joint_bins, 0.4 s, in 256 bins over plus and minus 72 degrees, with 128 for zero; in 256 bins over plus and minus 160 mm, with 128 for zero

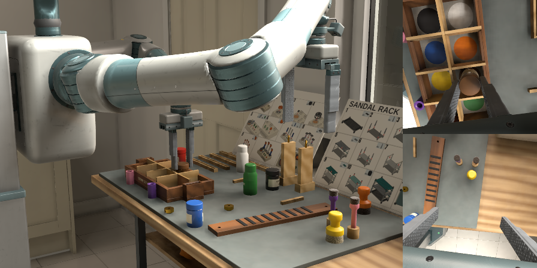R joints 111 77 -87 110 -77 111 -142, 464 -499 312, 0 0 -100, -4 -100 0, 128. L joints 95 26 -105 123 -94 77 7, 462 68 84, 0 0 -100, 100 0 0, 42. Torso joints 674. Base. Camera -323 -1366 541, 50 84 -22, 86 -52 -1

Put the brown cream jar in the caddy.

128 128 128 128 128 128 128 255 128 128 128 128 128 128 128 123 128 128 128 128
